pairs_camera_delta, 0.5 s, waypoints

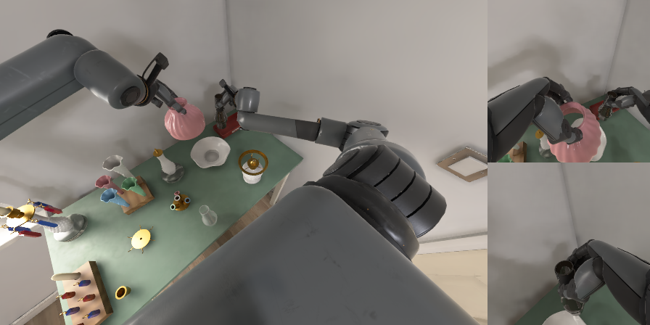R -103 -266 712, -72 17 67, 30 -80 53, 32, tips 17 22 124, 26 70 124, 6 70 124, -14 43 56. L -211 -185 509, 39 21 90, 61 67 -42, 54, tips 17 -9 124, 27 -79 125, 6 -78 125, -14 -43 56. Base. Camera 773, 0 -55 -84

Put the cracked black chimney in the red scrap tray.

R: position x=-3 y=-58 z=+173 rotation rx=+0.4 ry=+7.8 rz=+12.3 grip=-15 thumb thumb_x=+1 thumb_y=+14 thumb_z=-3 index index_x=-1 index_y=-7 index_z=-2 middle middle_x=+0 middle_y=-7 middle_z=-2 ring ring_x=+0 ring_y=+0 ring_z=+0 | L: position x=-1 y=-1 z=+1 rotation rx=-0.1 ry=+0.0 rz=+0.0 grip=-15 thumb thumb_x=+1 thumb_y=-15 thumb_z=-1 index index_x=-1 index_y=+7 index_z=-1 middle middle_x=+0 middle_y=+7 middle_z=-2 ring ring_x=+0 ring_y=+0 ring_z=+0 | base forward=+0 left=+0 turn_left=+0.0
